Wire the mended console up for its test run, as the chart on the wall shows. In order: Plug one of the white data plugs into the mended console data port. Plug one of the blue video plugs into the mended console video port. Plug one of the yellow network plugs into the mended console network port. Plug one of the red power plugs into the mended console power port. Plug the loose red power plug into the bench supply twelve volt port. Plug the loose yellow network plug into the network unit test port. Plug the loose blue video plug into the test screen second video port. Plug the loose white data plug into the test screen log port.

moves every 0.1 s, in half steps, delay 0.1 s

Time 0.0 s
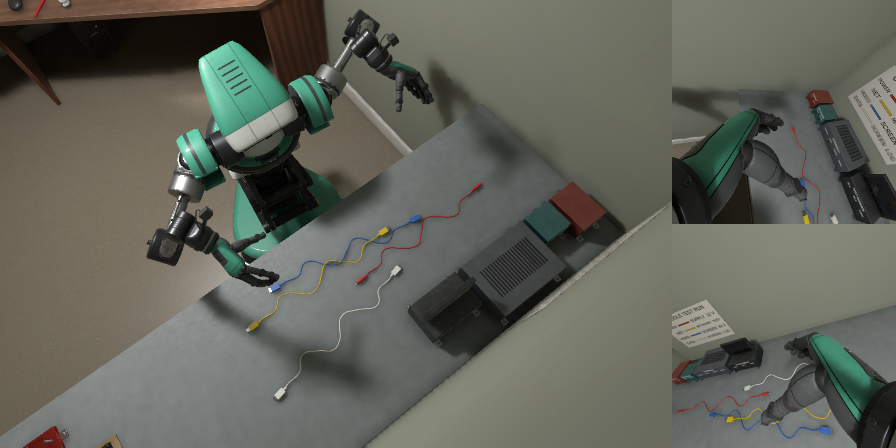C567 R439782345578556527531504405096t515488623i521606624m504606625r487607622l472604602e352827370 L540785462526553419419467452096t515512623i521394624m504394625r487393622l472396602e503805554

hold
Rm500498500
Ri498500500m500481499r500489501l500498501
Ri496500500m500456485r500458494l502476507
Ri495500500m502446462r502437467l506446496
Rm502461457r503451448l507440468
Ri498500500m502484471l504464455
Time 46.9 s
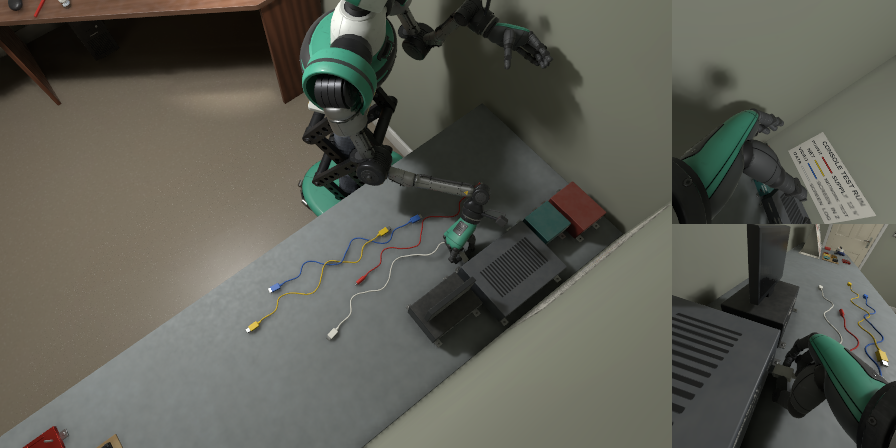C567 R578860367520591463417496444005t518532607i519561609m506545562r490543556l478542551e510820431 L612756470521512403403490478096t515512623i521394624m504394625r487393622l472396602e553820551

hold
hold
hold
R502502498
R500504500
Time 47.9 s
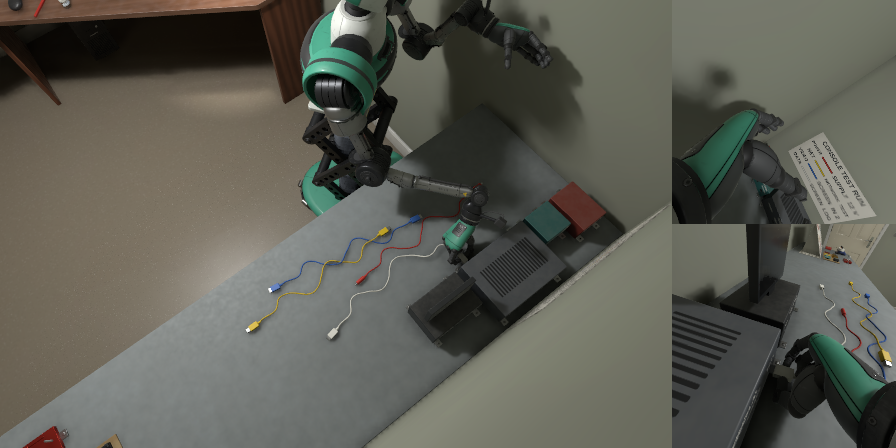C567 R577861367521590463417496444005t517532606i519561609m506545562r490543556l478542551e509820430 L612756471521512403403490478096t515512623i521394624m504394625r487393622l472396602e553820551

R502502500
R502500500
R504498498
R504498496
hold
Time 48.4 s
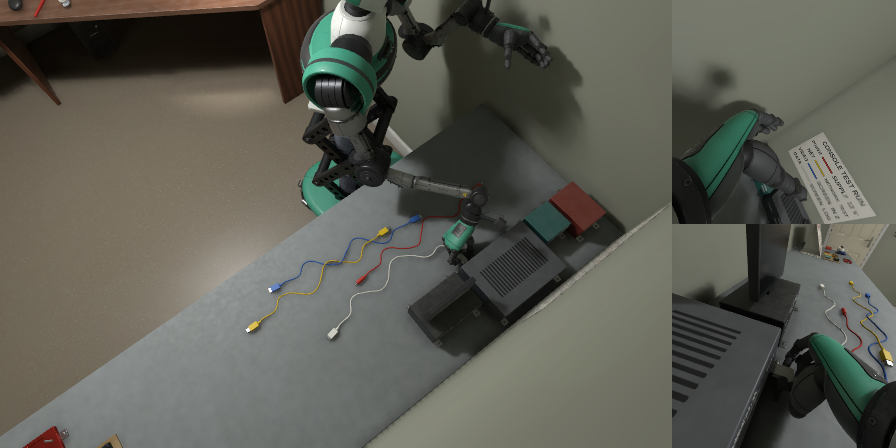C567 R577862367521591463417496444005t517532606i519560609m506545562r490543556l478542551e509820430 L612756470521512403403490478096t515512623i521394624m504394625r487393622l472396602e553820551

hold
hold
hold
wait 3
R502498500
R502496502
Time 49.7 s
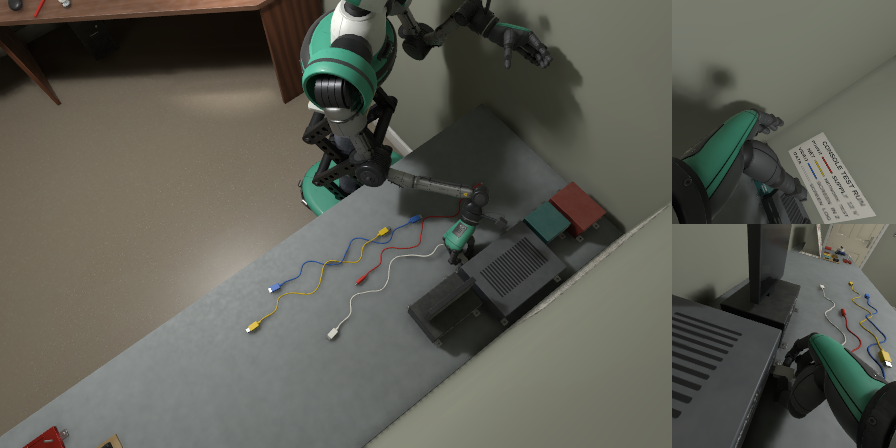C567 R578861367520591463417496444005t517533606i519560609m506545562r490543556l478542551e510820430 L612756470521512403403490478096t515512623i521394624m504394625r487393622l472396602e553820551

Rt502511495i502486493m500500501
R506498498t503519490i504480487r500500501l500500501
R510498495t503523485i504476482
R515496493t504524485
Ri506475482r500500499l501500499
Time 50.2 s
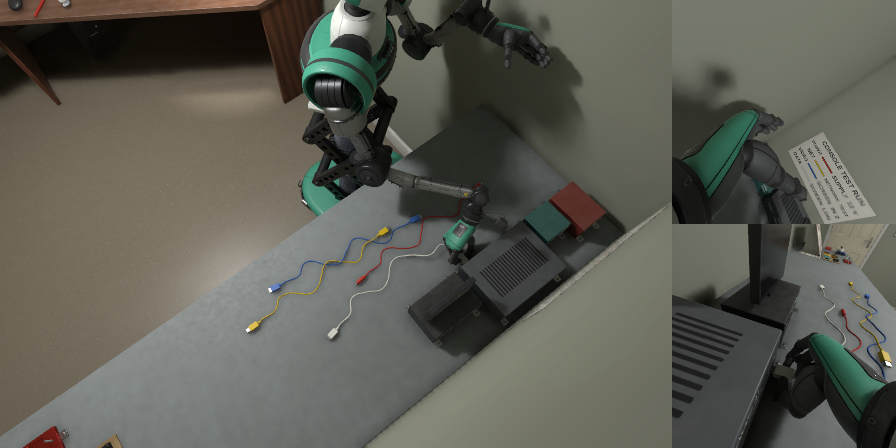C567 R578861366520591463417496444005t517533606i518561609m506545563r490543557l478542552e511820429 L612756471521512403403490478096t515512623i521394624m504394625r487393622l472396602e553820551

hold
Rm500500499
hold
hold
hold
hold
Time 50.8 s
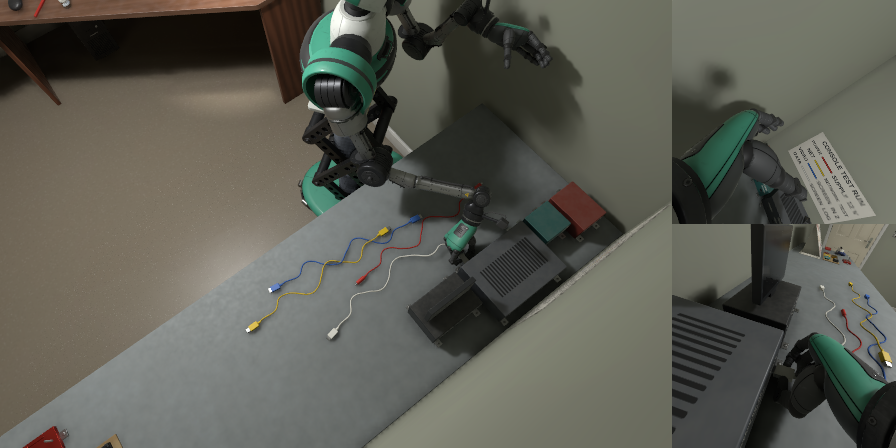C567 R578860366520591463417496444004t517533606i518560609m506545562r490543556l479542551e511820429 L612756471521512403403490478096t515512623i521394624m504394625r487393622l472396602e553820551

R512496495
R515496493
R519496489
R521496485
hold
hold
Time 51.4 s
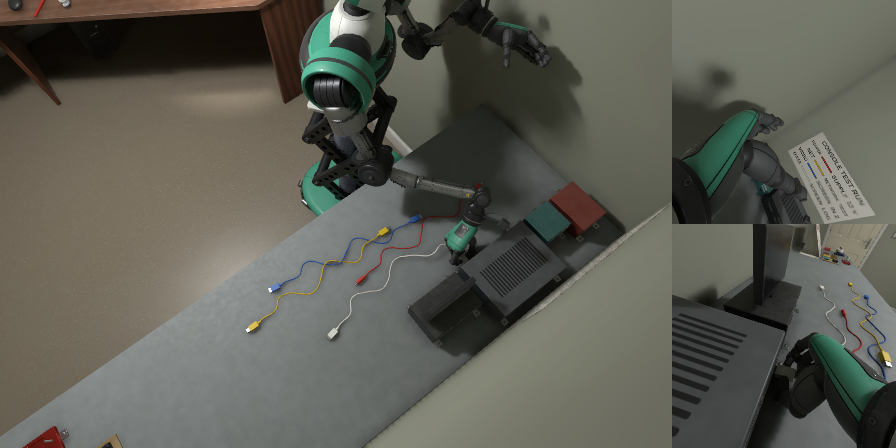C567 R579860366520591463417495445004t515534606i518561609m506545562r490543556l478542551e513819429 L612756471521512403403490478096t515512623i521394624m504394625r487393622l472396602e553820551

hold
hold
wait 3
R508498495
R500498500
R500498502
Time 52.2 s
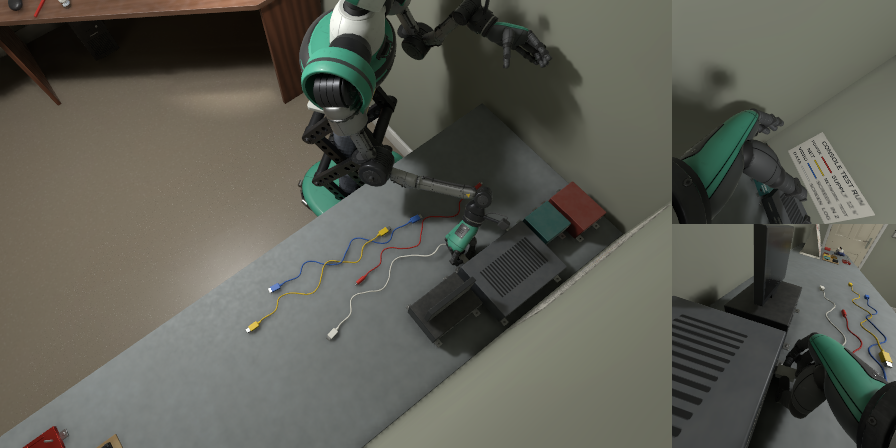C567 R579860366520591463417496444004t515534606i518561609m506545562r490543556l478542551e512819429 L612756471521512403403490478096t515512623i521394624m504394625r487393622l472396602e553820551

hold
R502498500
hold
hold
R504496496
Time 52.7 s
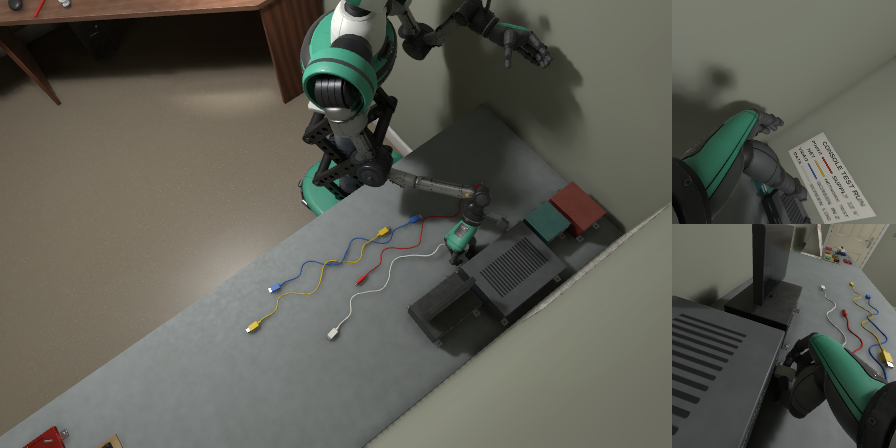C567 R579860366521591463417496444004t517533606i518561609m506545562r490543556l478542551e511820429 L612756470521512403403490478096t515512623i521394624m504394625r487393622l472396602e553820551

R509494493
R511492487
R515492483
R515492483
hold
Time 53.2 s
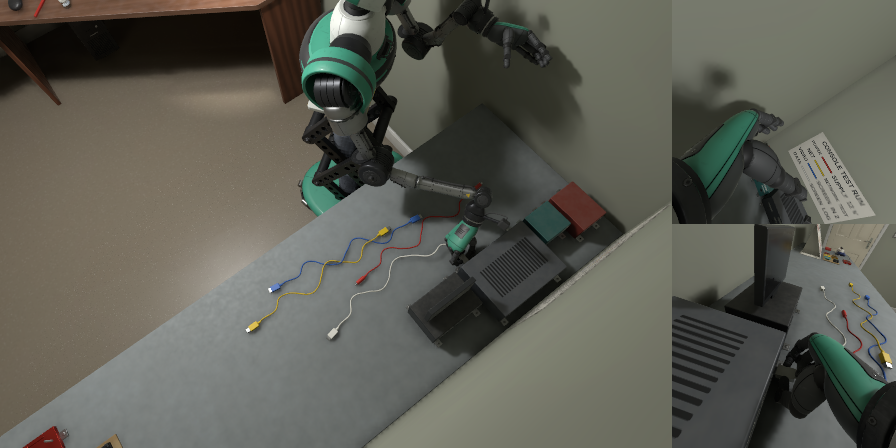C567 R579860365520591463417496444004t515534606i518561609m506545562r490543556l478542551e512819429 L612756471521512403403490478096t515512623i521394624m504394625r487393622l472396602e553820551

hold
hold
hold
hold
hold
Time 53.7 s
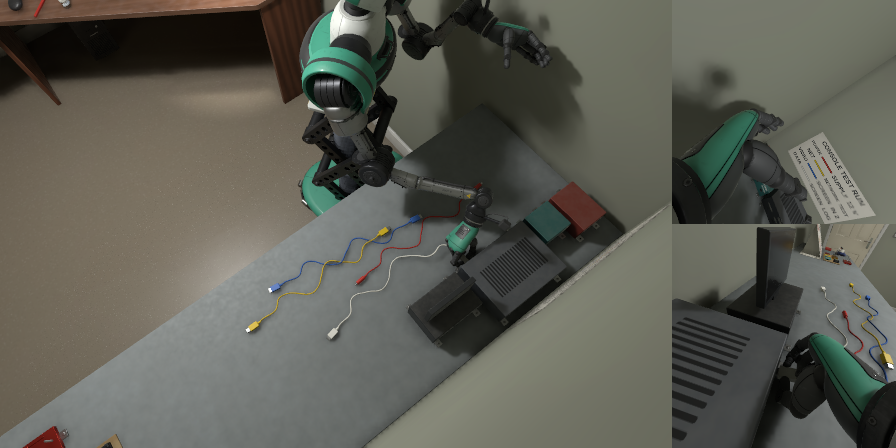C567 R579860365520591463417496444004t515534606i518562610m506545562r490543556l478542551e513819429 L612756471521512403403490478096t515512623i521394624m504394625r487393622l472396602e553820551

hold
hold
hold
R511498493
R513498493
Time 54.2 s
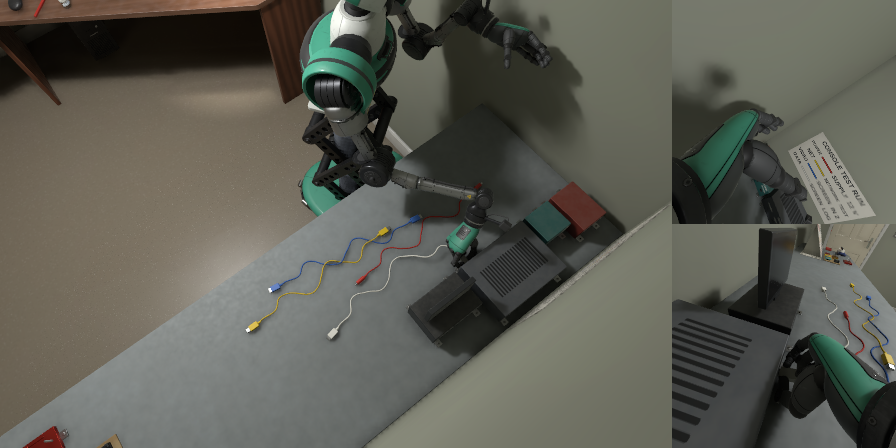C567 R580859364520591463417496444004t516534606i518562610m506545562r490543556l478542551e513818428 L612756471521512403403490478096t515512623i521394624m504394625r487393622l472396602e553820551

R515498491
R515498489
R515498489
hold
hold
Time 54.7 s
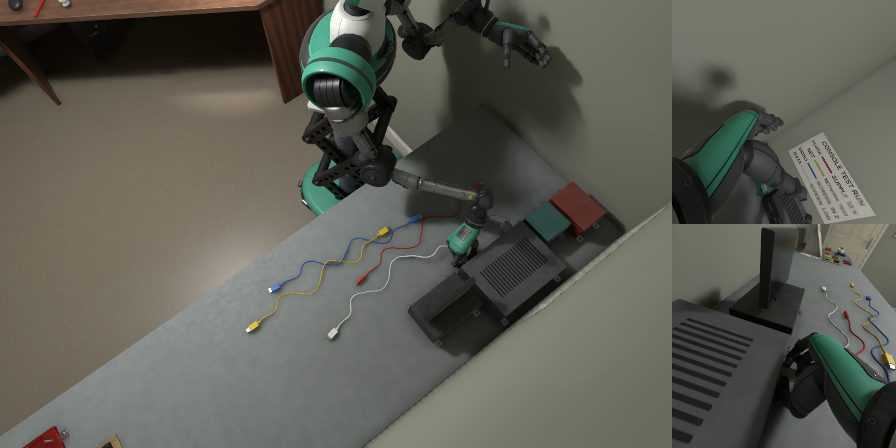C567 R580860364520591463417495445004t515534606i518562610m506545562r490543556l478542551e514818428 L612756471521512403403490478096t515512623i521394624m504394625r487393622l472396602e553820551

hold
hold
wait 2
R508496495
R504496498
R500498500
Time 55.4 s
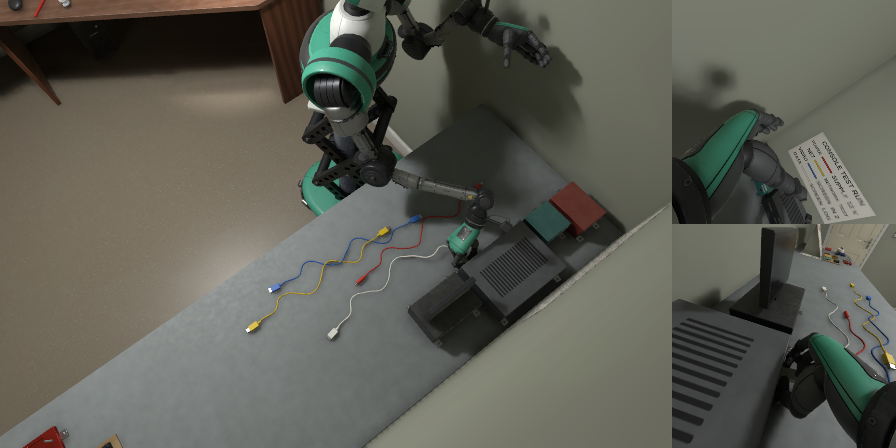C567 R580860364520591463417496444005t516534606i518562610m506545562r490543556l478542551e513818428 L612756471521512403403490478096t515512623i521394624m504394625r487393622l472396602e553820551

R498498502
R498498502
Rt504523486i506475482
R500498502t503519489i504478485m500501499r500501499l500501499
Rt503514492i504482489m500501498r499501498
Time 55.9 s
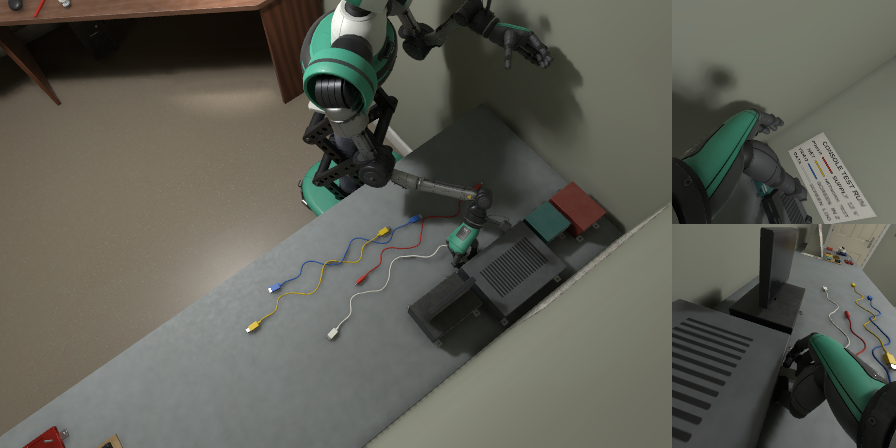C567 R580860364521590463417496444005t516533606i518561610m506545562r490543556l478542551e512819428 L613756470521512403403490478096t515512623i521394624m504394625r487393622l472396602e553820551

Rt502512494i503485491m500500499
Rt502514492i503483489m500500501r499500500
Rt501514493i502484490
R502496500t501515492i499483490m500500501r500500501l500499501
R502496500t501508496i500491495
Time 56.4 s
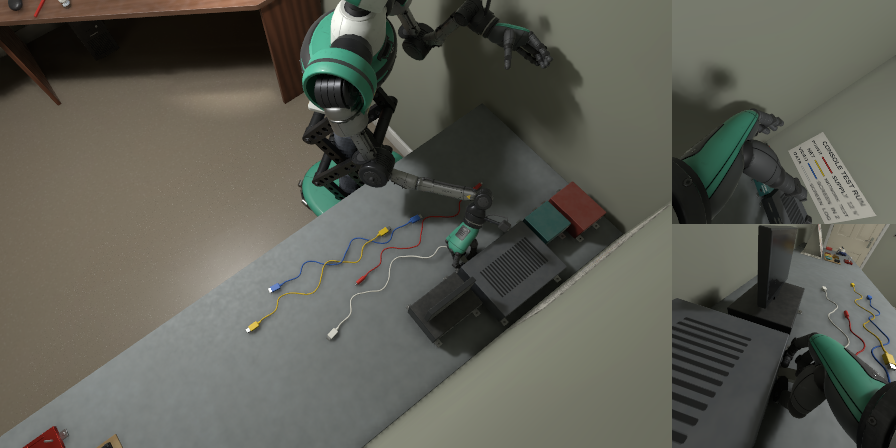C567 R579860364520591463417496444005t517533606i521560610m506546562r489543555l478542550e512819429 L613756470521512403403490478096t515512623i521394624m504394625r487393622l472396602e553820551

R504498498t501500500i501500500m500500499r500500499l500501500
Rt501499500i501501500r500500499l500501499
Rt501498500i501501500
Rt500497500i500501500
R502498496t500497500i500503499m500500501l501499501
R500488500t499494501i499508499m500499505r500500503l500500503
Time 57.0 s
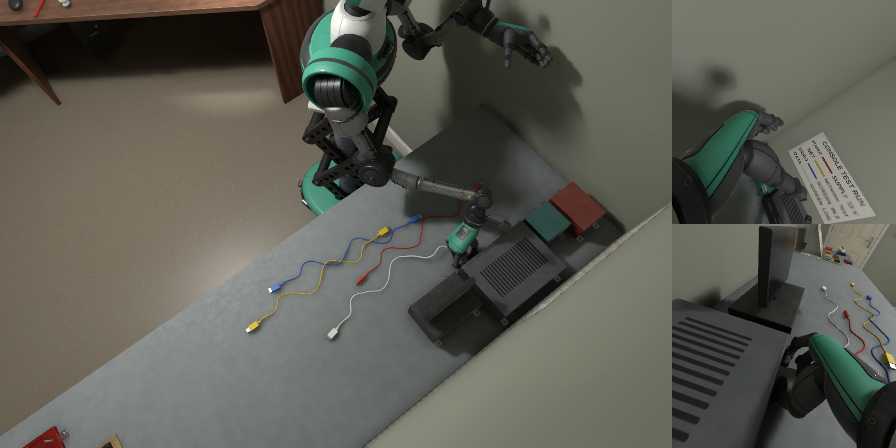C567 R580860364520591463417496444008t517531606i522563610m506546561r490543555l477543550e513819429 L612756471521512403403490478096t515512623i521394624m504394625r487393622l472396602e553820551

R496472506t500497500i498507498m500498507r500499504l501498503
R489458515i496505498m500500506r500499505l501498504
R484448523i496500499m500500506r500498507l501497506
R478456531498498498500i498498500m500500505l500499504
R469474538497496492500m500499504r500498503l500500503
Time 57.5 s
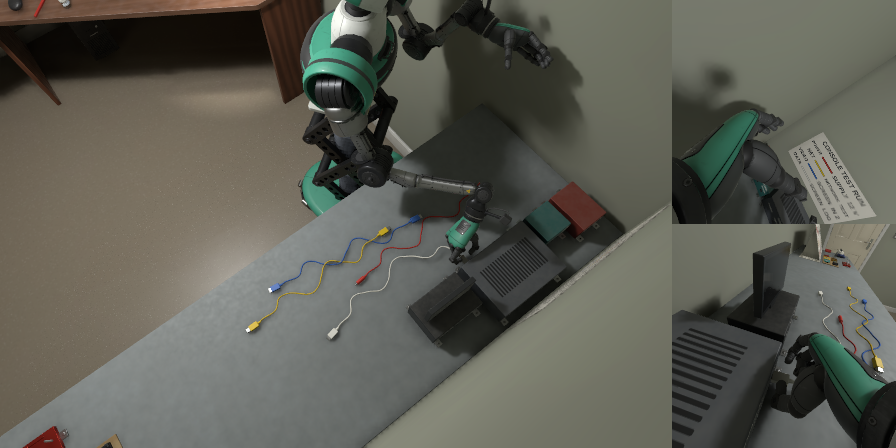C567 R578850367521590463417496444015t517527606i517570607m506544571r490541563l478539557e509821430 L613756470521512403403490478096t515512623i521394624m504394625r487393622l472396602e553820551

R465492540497494490500r500500502l501500502e443522516
R468502534497494492500i500499500m500500501r500500502e445518512
R478504523496496494500m500500501
R489504511
hold
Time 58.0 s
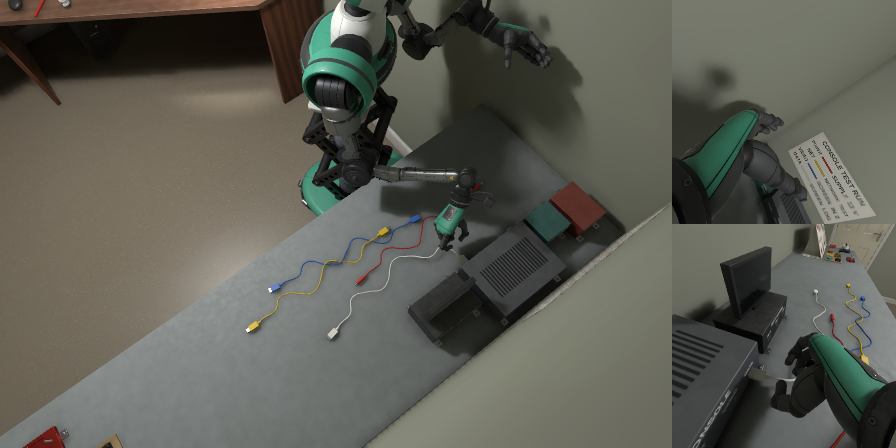C567 R571849376529587461420500440014t517527606i517568608m506544574r490540566l479539559e498825433 L612756470521512403403490478096t515512623i521394624m504394625r487393622l472396602e553820551

hold
hold
hold
hold
hold
R484498505500486500500t500496500i500503500
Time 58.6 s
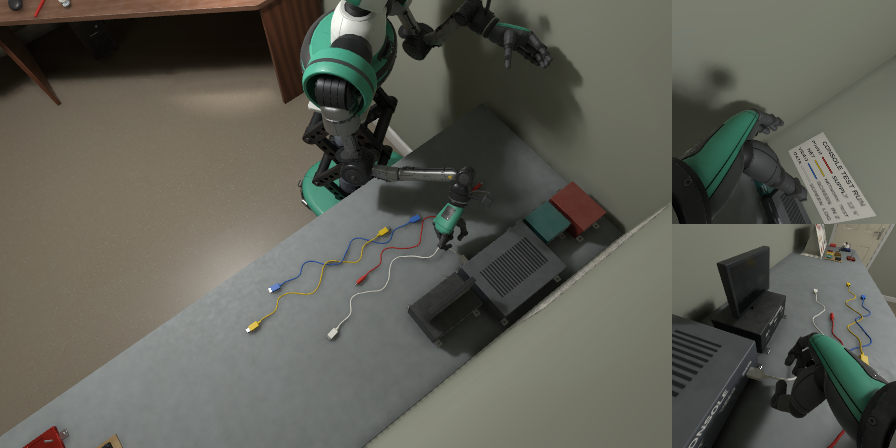C567 R571849376529587461420500440014t517527606i517568608m506544574r490540566l479539559e498825433 L612756470521512403403490478096t515512623i521394624m504394625r487393622l472396602e553820551

R467496514500470500500
R447494520500454500500
R436490526500444500500
R432490527498438500500e349474482
R434490528498438500500e349454480
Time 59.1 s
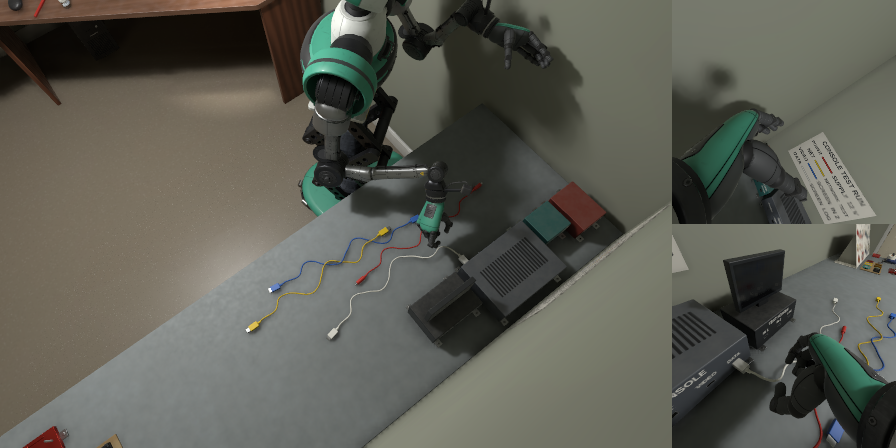C567 R560848381541587474445500416019t517523606i517571608m506544574r490541566l479539559e477825433 L612756470520512403403490478096t515512623i521394624m504394625r487393622l472396602e553820551

R436492528500438500500e353436482
R436490528500438500500e359416484
R436490528500438500500e367400487
R436490528500438500500e380384490
R436492528500440500500e397384505
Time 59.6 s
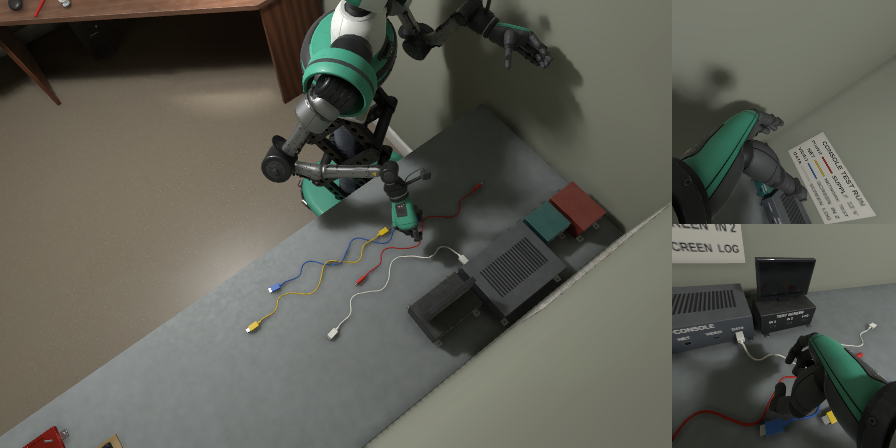C567 R542845390548588502504500400019t517523606i517571608m506544574r490541566l479539559e433801428 L612756470520512403403490478096t515512623i521394624m504394625r487393622l472396602e553820551

R440494528500440500500e418396523
R456510527500448500500e448430527
R474526524500458498500e475460514
R495538520500476498500e497502514
R509538513e511532521
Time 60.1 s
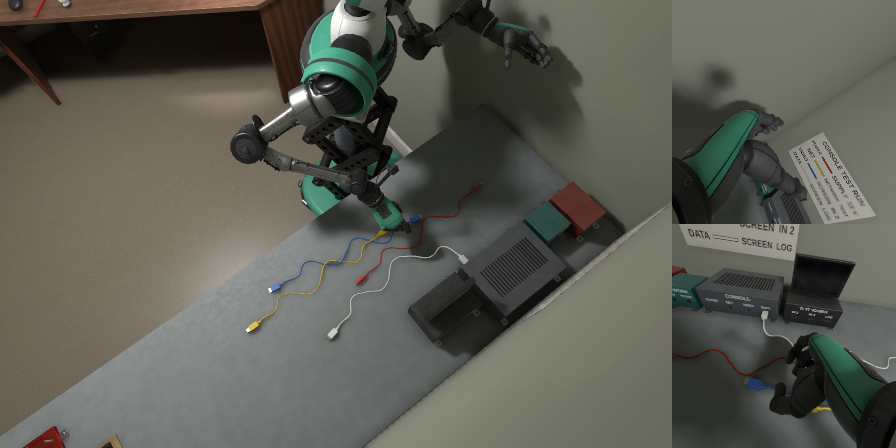C567 R533849398543588521544500410019t517523606i517571608m506544574r490541566l479539559e422786433 L612756470521512403403490478096t515512623i521394624m504394625r487393622l472396602e553820551

R512522507e513532517
R506508502e506514506
Re502504500
hold
hold
R510510507
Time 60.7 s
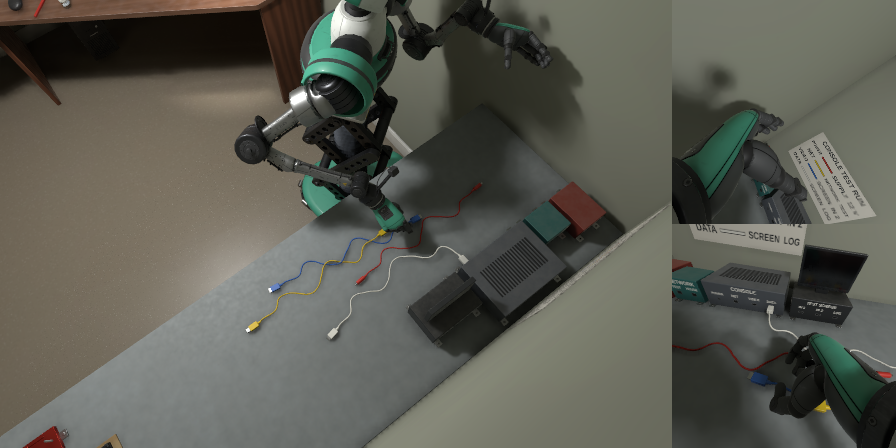C567 R534852399544587521544500410019t517523606i517571608m506544574r490541566l479539559e423790435 L613756470521512403403490478096t515512623i521394624m504394625r487393622l472396602e553820551

R521522513
R533530518500502500500
R537534521
R531536518500502502500
R519534513
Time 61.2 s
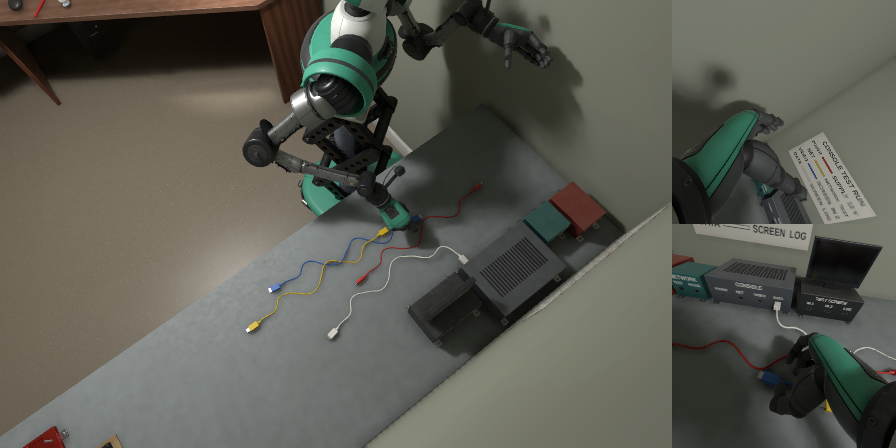C567 R541859402544588521544500410019t517523606i517571608m506544574r490541566l479539559e430801438 L613756470521512403403490478096t515512623i521394624m504394625r487393622l472396602e553820551

R510530507
R504528504
R502522500
R500516500
R500508500
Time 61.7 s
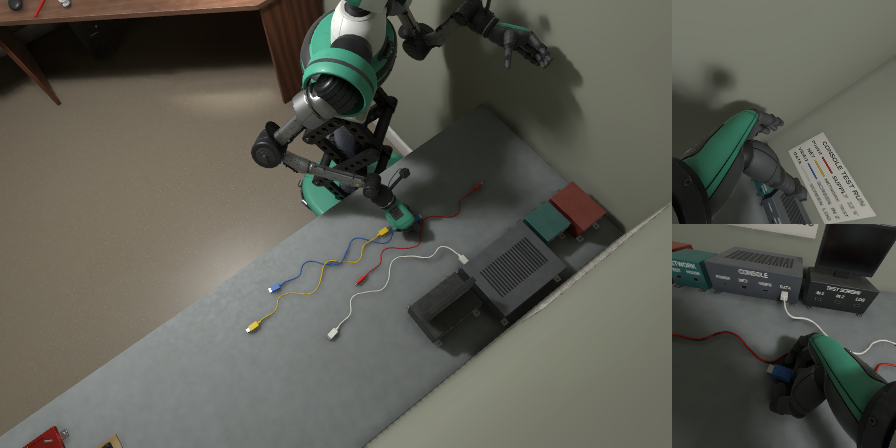C567 R543866404543588521543500410019t517523606i517571608m506544574r490541566l479539559e432804440 L612756470521512403403490478096t515512623i521394624m504394625r487393622l472396602e553820551

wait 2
Rt499500500
Rt500505500i500495500
hold
Ri500495500
Ri501495500
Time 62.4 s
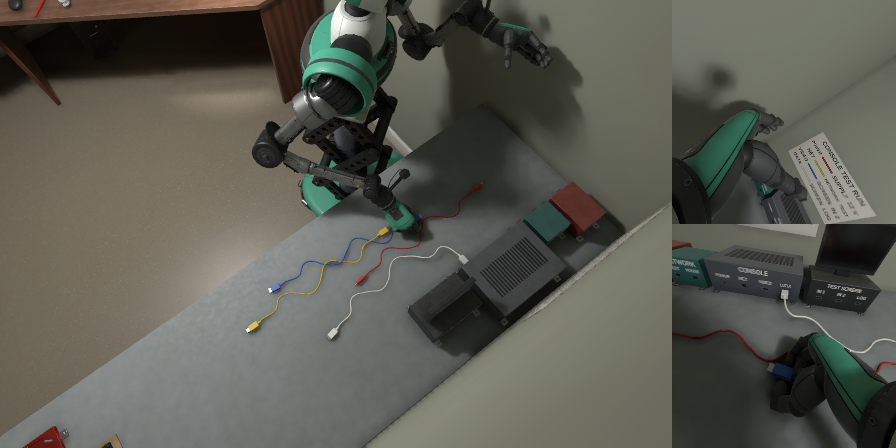C567 R543867404543588521543500410013t518527606i517566608m506544574r490541566l479539559e432804440 L612756470521512403403490478096t515512623i521394624m504394625r487393622l472396602e553820551

Rt500502500i501495500
Rt500502500i501495500
Rt499503500i500495500
Rt499504500i500495500
Rt500501500i500499500
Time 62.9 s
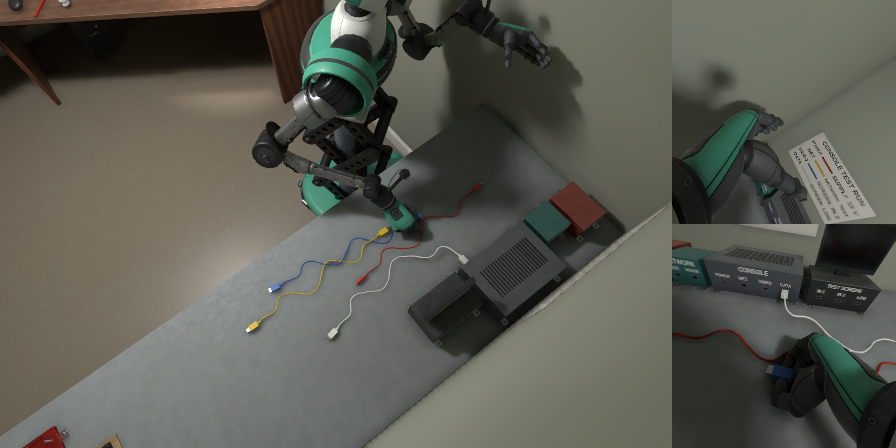C567 R543867404543588521543500410007t518529606i518560608m506544574r490541566l479539559e432804440 L613756470521512403403490478096t515512623i521394624m504394625r487393622l472396602e553820551

Rt500504498i501496498m500500499r500500499
Rt501508497i502492496m500500497r500500497l500500497
Rt501510496i502490495l501500497
Rm500500497r500500497
Rm500500497r500500497l501501498
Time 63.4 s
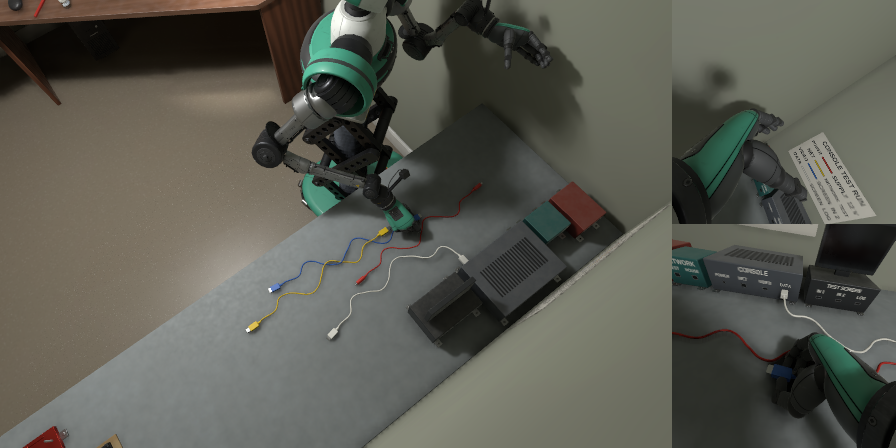C567 R543867404543588521543500410005t518531607i519560608m506544571r490540563l479539557e432804440 L612756470521512403403490478096t515512623i521394624m504394625r487393622l472396602e553820551

Rm500500497l500500498
Rm500500497r500500497l500500498
Rm500500497l500500498
R500492500m500500497r500501497l500501498
R500472500
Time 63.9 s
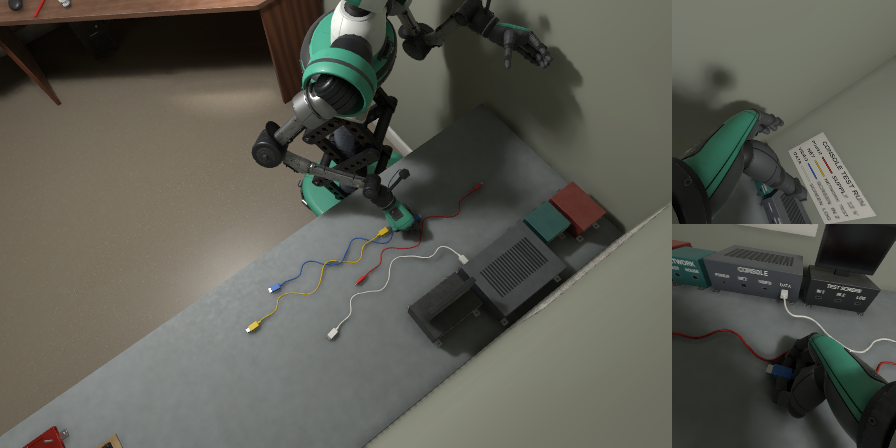C567 R543866404543588521543500410005t519532607i519560608m506544566r490540559l478540553e432804440 L612756470521512403403490478096t515512623i521394624m504394625r487393622l472396602e553820551

R506454496502508498500t500507496i501490495m500500497r500501498l500501498
R517446493502520498500t499504498i500493497m500501498r500501498
R527450490500534496500t499503498i500494497l500501499e535542548
R537458486500544496500t499504498r500502499e553554546
R543464485500550496500t500505497i502492496e566556529
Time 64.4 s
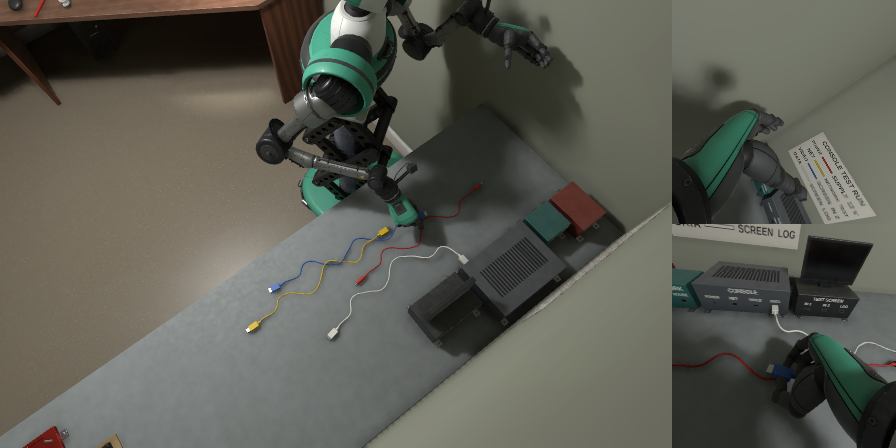C567 R547856402548587513527500404006t518532607i518560609m506545563r490542556l478542551e435808445 L612756470521512403403490478096t515512623i521394624m504394625r487393622l472396602e553820551

R543468483500554496500t500506497e574554507
R543470483500554496500t500507496i502490495e579550489
R545476483500554498500t500508496i501490494e588546478
R547484483500554500500t501509496i502489494e598540469
R549492485502554500500i502489494e605534465
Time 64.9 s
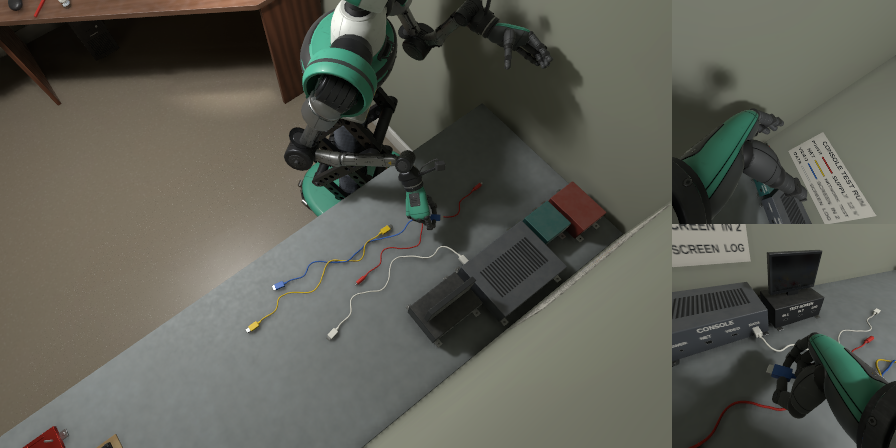C567 R560848396551585487474500403006t518532607i518560609m506545563r490543556l478542551e459823445 L612756470521512403403490478096t515512623i521394624m504394625r487393622l472396602e553820551

R549504487502552502500e611526465
R551516487504552504500e615516466
R551526485504552504500e620508480
R553532486504554504500e622502502
R551536487504550506500
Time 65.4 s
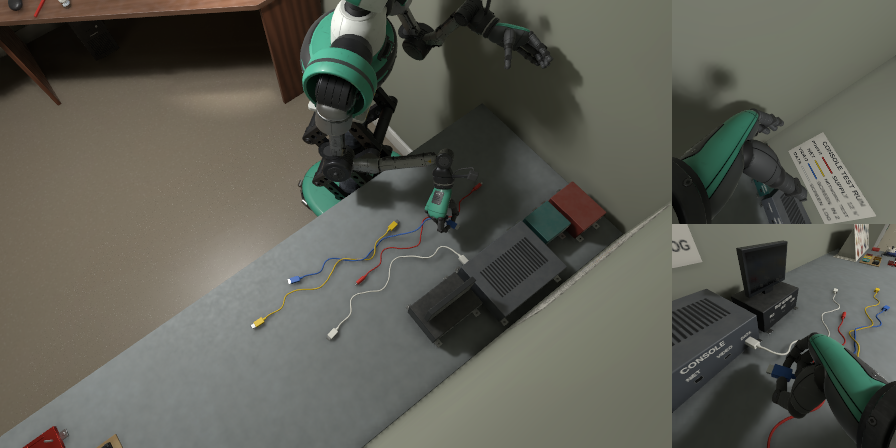C567 R572853391538586467432501426006t518532607i518560609m506545563r490543556l478542551e489827439 L613756470521512403403490478096t515512623i521394624m504394625r487393622l472396602e553820551

R547536483504542504500
R536534478504530502500
R526530478502520502500
R515522483500510500500
R507510490500504500500
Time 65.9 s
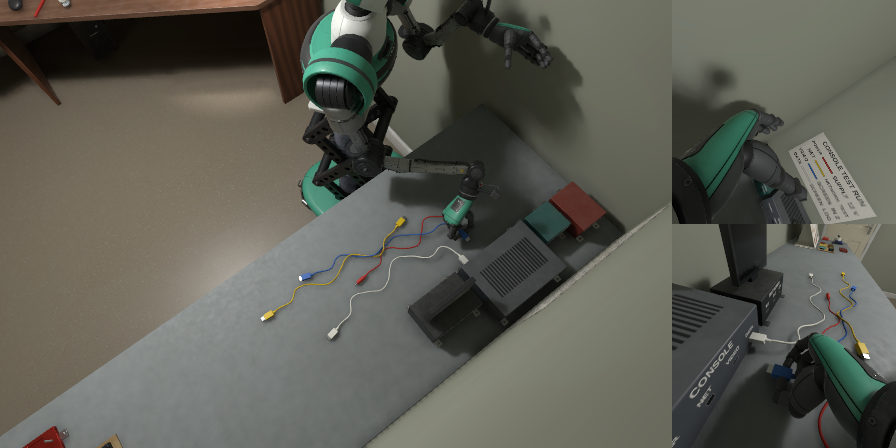C567 R580861386526588460416500446006t518532607i518560609m506545563r490543556l478542551e508824440 L613756470521512403403490478096t515512623i521394624m504394625r487393622l472396602e553820551

Rt500507496i502490495m500500499
Rt500504497i502493496
Ri501494497
Rt500503498m500500501
hold
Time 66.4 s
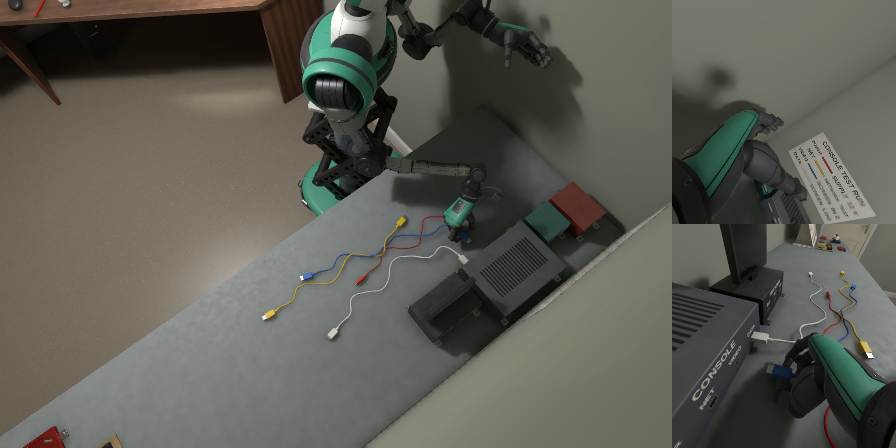C567 R580861385526588460416500446006t518532607i518560609m506545562r490543556l478542551e508823440 L613756470521512403403490478096t515512623i521394624m504394625r487393622l472396602e553820551

hold
hold
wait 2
R509500489498498502500
R520500475496498504500
R526498468496498504500
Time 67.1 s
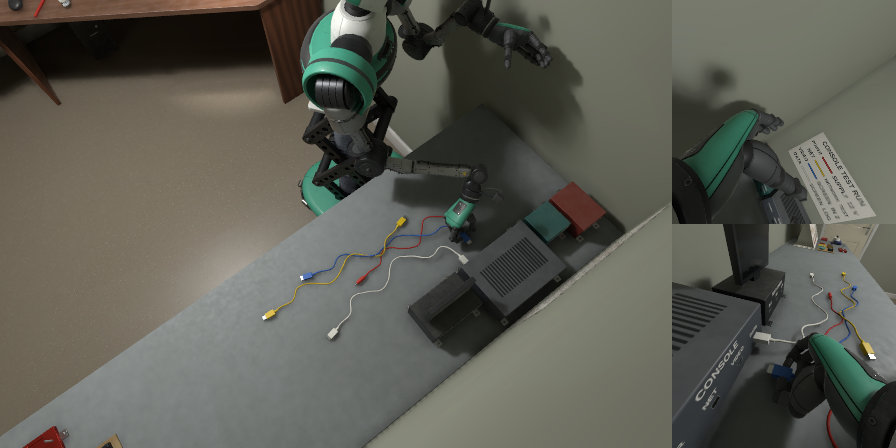C567 R582861383525588459416498445006t518532607i518560609m506545563r490543556l478542551e510822439 L612756470521512403403490478096t515512623i521394624m504394625r487393622l472396602e553820551

R526498470496498504500
R522498473
R515498479
R507498488500498500500
R502498496
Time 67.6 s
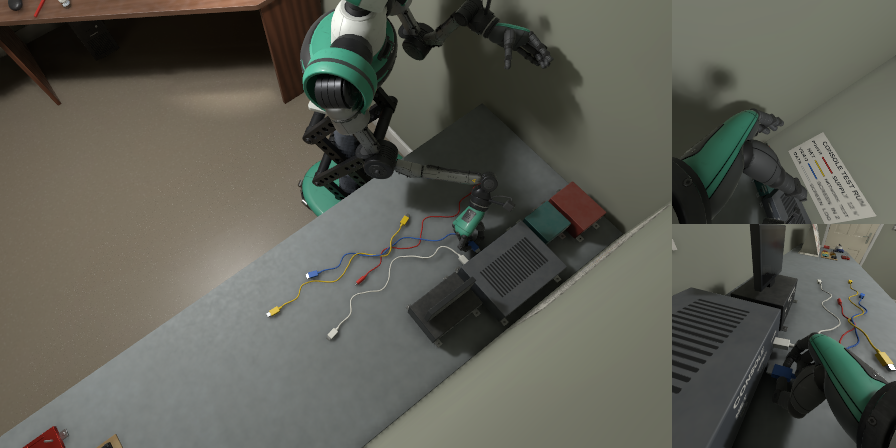C567 R587861377524587458417496444006t518532607i518560609m506545563r490543556l478542551e516819436 L613756470521512403403490478096t515512623i521394624m504394625r487393622l472396602e553820551

hold
hold
hold
hold
hold
hold
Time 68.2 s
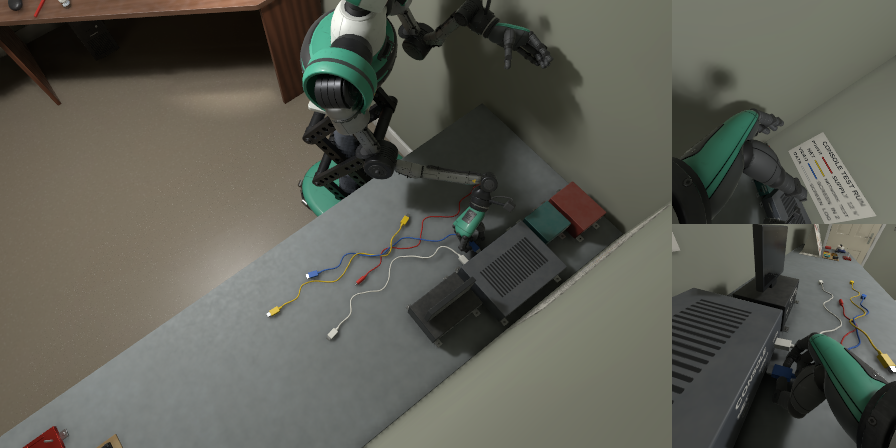C567 R587861377524587458417496444006t518532607i518560609m506545563r490543556l478542551e516819436 L613756470521512403403490478096t515512623i521394624m504394625r487393622l472396602e553820551

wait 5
R502500498
R502500496t499503498i501493496r500500501
R505500492
R505500492
R507498492
R505498492
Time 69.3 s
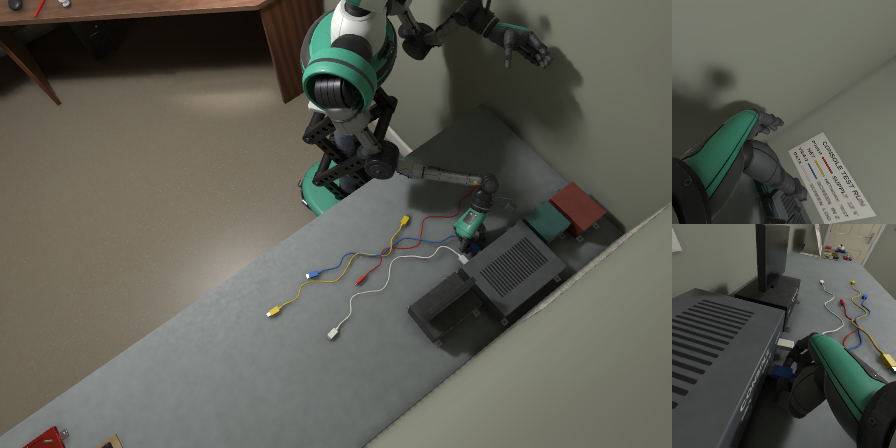C567 R588861375524587458417496444006t517532607i518560609m506545563r490543557l478542551e517819435 L613756470521512403403490478096t515512623i521394624m504394625r487393622l472396602e553820551

R504498494
Rt501503498i502492495r499500499
Rt501504498i502491495
Rt502505498i502490495
Rt502506497i502489494m500500499
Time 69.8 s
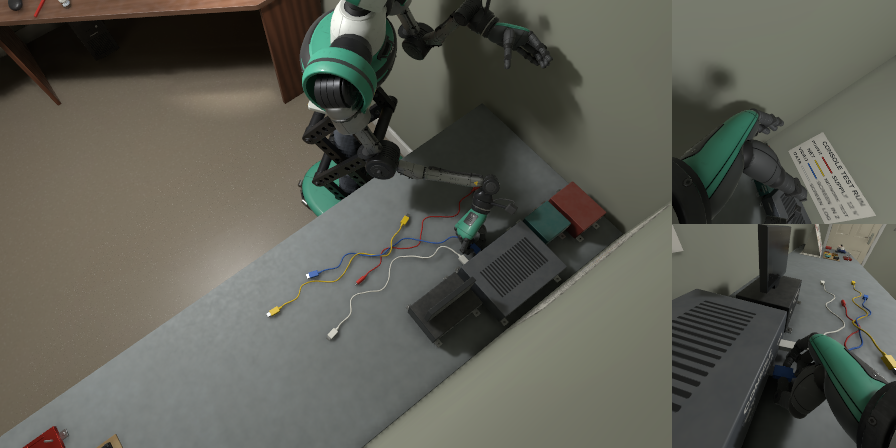C567 R588861375524587458417496444006t516532606i518561608m506545563r490543556l478542551e517818435 L612756471521512403403490478096t515512623i521394624m504394625r487393622l472396602e553820551

Rt502507497i502488494
Rt502508496i502488493
hold
hold
hold
